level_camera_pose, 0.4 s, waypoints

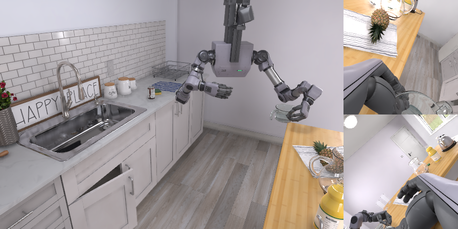R 340 460 1422, 95 13 29, 29 0 -96, 60, tips 15 9 124, 24 84 125, 5 84 125, -14 85 122, -36 85 109. L 747 647 1407, -78 59 22, -3 -39 92, 0, tips 15 -33 124, 20 -46 124, 5 -49 123, -11 -50 122, -28 -48 109. Base. Camera 1668, 0 41 91, 100 0 0
R585615606595513529529500404060t500500500i500500500m500500500r500500500l500500500 L687662602422559522497461592000t500500500i500500500m500500500r500500500l500500500 B500500500

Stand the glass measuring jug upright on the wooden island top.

R585615605595513529529500404060t500499500r500501500l500499500 L709663581423560522497463593000t508475490i499510495m500514490r501509495l500499500
